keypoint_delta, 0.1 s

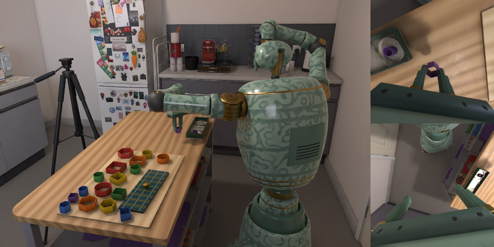R 437 301 1611, 0 100 0, -93 0 -36, 110. L -51 611 1508, 0 100 -1, -74 0 -68, 28. Base. Camera 695, -1 36 93, 100 2 0

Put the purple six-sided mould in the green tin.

R500500500501500500501500500 L516499548503501508494500502 B500500500
